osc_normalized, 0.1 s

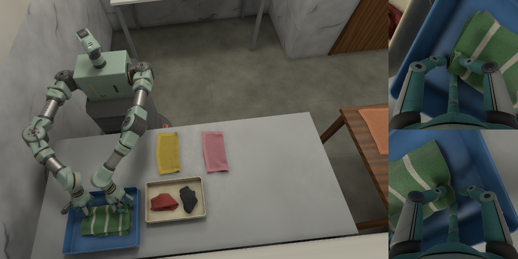R 705 -134 837, 37 -10 -92, -81 -51 -27, 29, tips 0 -24 147, 19 11 146, -19 12 147. L 704 71 837, 37 21 -91, 85 -48 23, 30, tips 0 23 147, 20 -12 146, -20 -11 147. Base. Camera 948 470 2029, -48 -1 -88, 9 99 -5

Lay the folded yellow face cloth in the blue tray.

[0.000, 0.008, 0.012, 0.000, 0.000, 0.000, 0.51, 0.000, 0.000, 0.000, 0.000, 0.000, 0.000, 0.000, 0.000, 0.000, -0.001, -0.005, 0.010, 0.000, 0.000, 0.000, 0.51, 0.000, -0.010, 0.002, 0.000, 0.000, 0.000, 0.000, 0.000, 0.000, 0.000, 0.000, 0.000]
